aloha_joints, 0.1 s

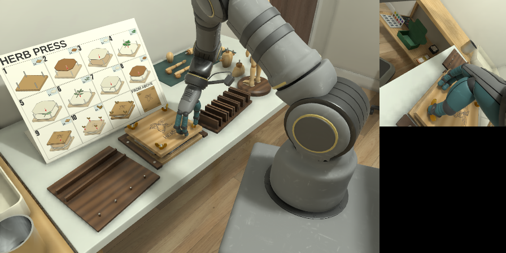R joints 17 46 -34 103 57 75 -156, 364 -185 62, -1 -1 -100, 27 96 -1, 41, tips 10 7 105, 18 60 106, 4 60 105. Torso joints 578. Base. Camera 112 435 586, 30 -73 -61, -93 -36 -2
[0.288, 0.804, -0.597, 1.792, 1.001, 1.308, -2.716, 0.51, 0.010, 0.007, 0.105, 0.018, 0.060, 0.106, 0.004, 0.060, 0.105, 0.578, 0.000, 0.000, 0.000]

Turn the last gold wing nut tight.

[0.334, 0.896, -0.574, 1.620, 0.988, 1.375, -2.676, 0.35, 0.013, 0.020, 0.105, 0.018, 0.060, 0.106, 0.004, 0.060, 0.105, 0.577, 0.000, 0.000, 0.000]
